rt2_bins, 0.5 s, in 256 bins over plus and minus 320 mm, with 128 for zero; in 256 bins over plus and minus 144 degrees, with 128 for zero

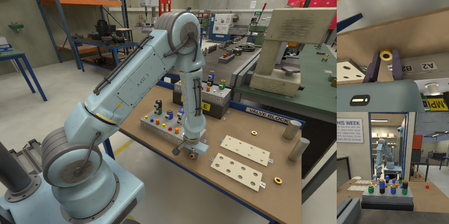R 445 -131 16, 0 0 -100, -2 100 0, 27. Base. Camera -3 -343 572, 67 50 -55, 60 -80 0

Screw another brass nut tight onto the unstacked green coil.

0 129 128 136 128 128 129 255 128 128 128
